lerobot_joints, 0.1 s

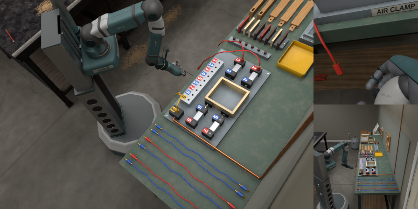R joints 10 67 129 -59 80, 484 -40 756, 55 50 -67, 36 -86 -35, 14, tips 17 27 107, 17 68 108, 6 44 74. Torso joints 694. Base. Camera 327 -1014 2100, -3 50 -87, 96 -22 -16
{"j1.pos": 10.3, "j2.pos": 67.1, "j3.pos": 129.5, "j4.pos": -58.7, "j5.pos": 79.6, "grip.pos": 15, "thumb_x.pos": 17.2, "thumb_y.pos": 26.5, "thumb_z.pos": 106.5, "index_x.pos": 17.1, "index_y.pos": 67.6, "index_z.pos": 107.8, "middle_x.pos": 6.1, "middle_y.pos": 43.6, "middle_z.pos": 74.4, "t1.pos": 694.4, "forward.pos": 0.0, "left.pos": 0.0, "turn_left.pos": 0.0}

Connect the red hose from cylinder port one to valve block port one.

{"j1.pos": 10.4, "j2.pos": 67.4, "j3.pos": 128.5, "j4.pos": -58.5, "j5.pos": 79.7, "grip.pos": 15, "thumb_x.pos": 17.1, "thumb_y.pos": 26.7, "thumb_z.pos": 106.5, "index_x.pos": 17.1, "index_y.pos": 68.1, "index_z.pos": 107.9, "middle_x.pos": 6.0, "middle_y.pos": 43.7, "middle_z.pos": 74.6, "t1.pos": 694.3, "forward.pos": 0.1, "left.pos": 0.0, "turn_left.pos": 0.0}
